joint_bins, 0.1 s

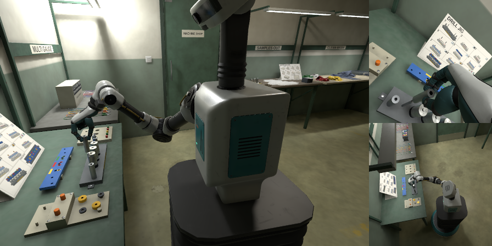R joints 27 43 121 47 -97 15, 490 -351 201, 4 1 -100, 99 13 4, 10, tips 16 33 124, 24 58 126, 6 57 125, -10 42 56, -22 41 51. Torso joints 345. Base. Camera 198 423 555, -16 -91 -38, -98 18 0

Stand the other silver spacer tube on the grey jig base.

129 125 127 125 125 125 0 128 128 128 128 128 128 128 128 128 128 128 128 128 128 128 128 128 128 128
